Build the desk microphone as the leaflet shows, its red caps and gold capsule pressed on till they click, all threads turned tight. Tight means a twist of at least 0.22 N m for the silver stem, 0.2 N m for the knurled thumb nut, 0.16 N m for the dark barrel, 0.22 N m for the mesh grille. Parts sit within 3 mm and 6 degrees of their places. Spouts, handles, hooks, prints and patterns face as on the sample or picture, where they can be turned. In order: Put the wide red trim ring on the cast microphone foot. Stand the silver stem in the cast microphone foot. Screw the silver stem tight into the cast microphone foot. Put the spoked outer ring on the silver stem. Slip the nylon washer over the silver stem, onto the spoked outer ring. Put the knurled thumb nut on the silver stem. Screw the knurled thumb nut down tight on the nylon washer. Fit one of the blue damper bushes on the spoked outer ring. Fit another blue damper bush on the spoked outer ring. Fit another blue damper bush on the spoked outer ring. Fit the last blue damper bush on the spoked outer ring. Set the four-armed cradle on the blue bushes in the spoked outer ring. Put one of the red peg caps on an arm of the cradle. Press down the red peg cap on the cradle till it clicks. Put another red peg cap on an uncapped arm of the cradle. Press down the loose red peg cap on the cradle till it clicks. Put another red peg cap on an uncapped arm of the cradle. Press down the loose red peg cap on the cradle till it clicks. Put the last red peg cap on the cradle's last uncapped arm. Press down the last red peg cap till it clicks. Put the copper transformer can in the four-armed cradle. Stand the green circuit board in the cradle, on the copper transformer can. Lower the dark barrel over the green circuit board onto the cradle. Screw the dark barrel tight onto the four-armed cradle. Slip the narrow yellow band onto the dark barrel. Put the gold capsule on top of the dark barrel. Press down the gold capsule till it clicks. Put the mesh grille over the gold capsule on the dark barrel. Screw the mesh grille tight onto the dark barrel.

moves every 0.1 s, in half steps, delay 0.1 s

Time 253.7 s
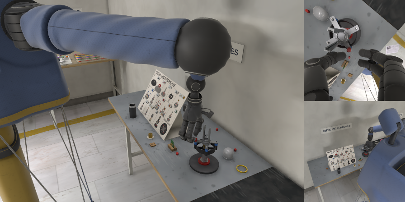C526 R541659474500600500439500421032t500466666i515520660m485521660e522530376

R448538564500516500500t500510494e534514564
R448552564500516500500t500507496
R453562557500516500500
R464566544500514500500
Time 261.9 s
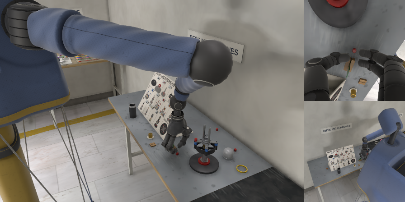C526 R526690493500600500423500437021t500477658i515520660m485521660e533547401

R497498501
hold
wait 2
R497500501
R497504501
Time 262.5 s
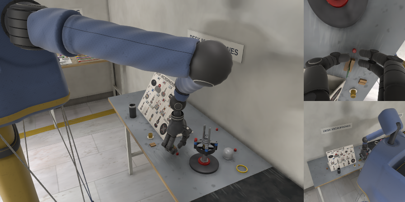C526 R526690493500600500423500437021t500477658i515520660m485521660e533547401

R497508501e502502507
R498508499
R497506501
R496508499
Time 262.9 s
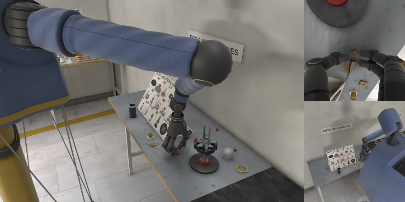C526 R527692493500600500423500437021t500477658i515520660m485521660e533547402

R496508500
R497508501
R497506501
R497508501
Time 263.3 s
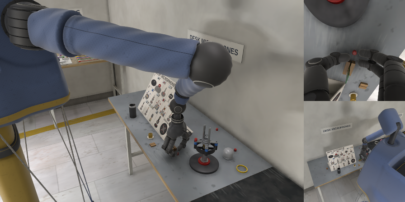C526 R526695493500600500423500437021t500477658i515520660m485521660e533549403

R496508499
R496508499
R497508501
R497508501
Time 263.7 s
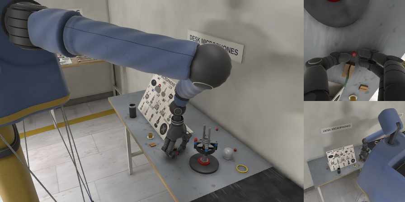C526 R526697493500600500423500437021t500477658i515520660m485521660e533550403

R497506501
R497506501
R497496501t500500501
Rt500500501i500501501
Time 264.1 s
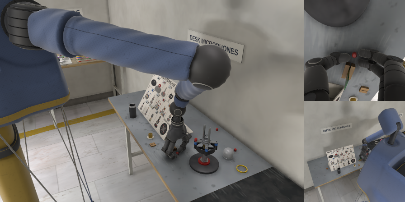C526 R526698493500600500423500437020t500478658i515520659m485521659e533551404

hold
hold
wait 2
Rt500505500i500495500m500495500
R498498499
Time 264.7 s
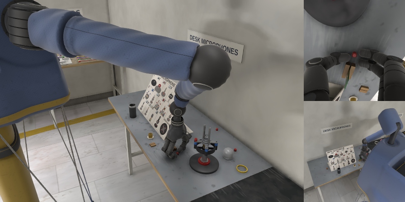C526 R526698493500600500423500437021t500478658i515521660m485521660e533551404

R498500499i500495500
Rt500503500i500495500m500495500
Ri500495500
Rt500503500i500495500m500495500
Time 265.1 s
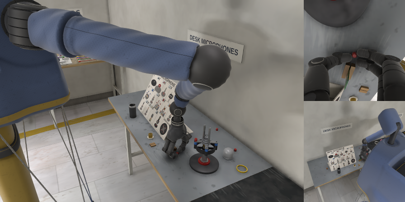C526 R526698493500600500423500437010t500483658i515515660m485516660e533551404

Rt500499500i500500501m500495500
Ri500501500m500495500
Rt500498500m500495500
Rt500502500i500499500m500501500
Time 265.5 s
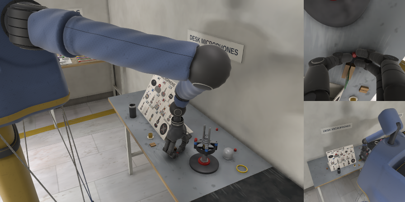C526 R526698493500600500423500437006t500483658i515513660m485510660e533551404

Rt500504499i500497499m500501499
Rt500505498i500496499m500500499
hold
R497498501i500495498m500498499
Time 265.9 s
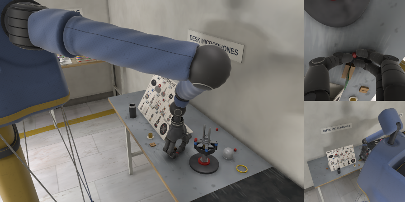C526 R526698493500600500423500437004t500485658i515513660m485509659e533551404

Rt500503499
hold
Rm500499500
R497496501
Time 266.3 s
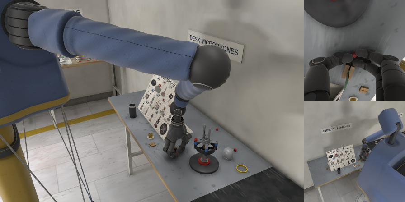C526 R526698493500600500423500437002t500485658i515513660m485507658e533551404

R497492501
R497480501500502500500
R497462501500504500500
R503442499500508500500
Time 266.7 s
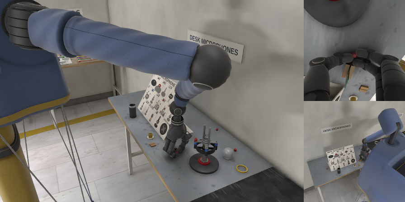C526 R526696493500600500422500437002t500485658i515513660m485507658e533550403

R510424497498512499500
R523412496498518499500e496456471
R539408493500520500500e493452467
R557410489500522500500e491454467
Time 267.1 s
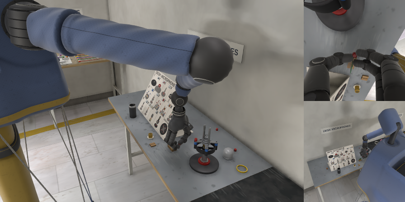C526 R529682492500600500417500444002t500485658i515513660m485507658e532543398

R573418487500522500500
R580428485498522499500
R578438484497522501500
R571448488498518499500
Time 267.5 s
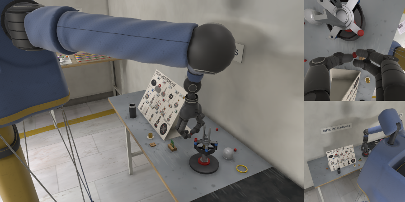C526 R543665489501600501409501458002t500485658i515513660m485507658e530535392

R560458488500516500500
R544476491500512500500
R527500495498508499500
R513516499499504497500
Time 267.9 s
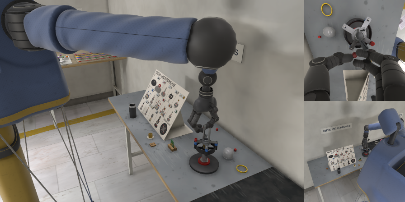C526 R557657487499600501405500469002t500485658i515513660m485507658e530532390

R502518501
R498512499
hold
R496500500
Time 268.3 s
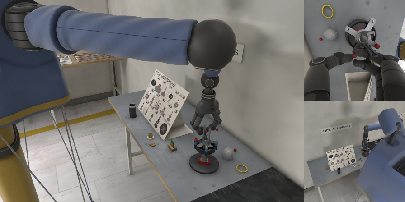C526 R559661486500600500404500471002t500485658i515513660m485507658e530533391

Re501498503
R497498501
hold
hold
